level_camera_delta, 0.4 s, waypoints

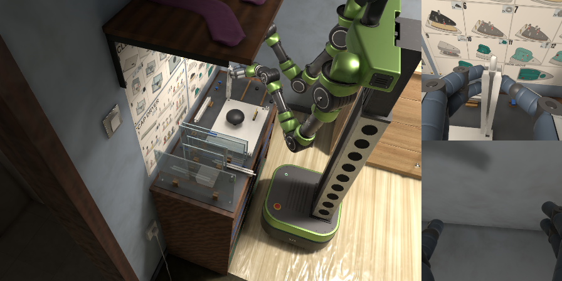R 209 1051 1731, -44 27 85, -13 -96 24, 123, tips 0 -71 145, 12 69 146, -12 69 146. L 108 1066 1392, -91 29 29, 32 4 95, 16, tips 0 16 145, 12 -16 146, -12 -17 146. Base. Camera 2105, 0 76 65, 100 0 0

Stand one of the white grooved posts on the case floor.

R500500500500500500499t500500500m500500500 L500507502501502500485t500476488i500520492m500520491 B500500500
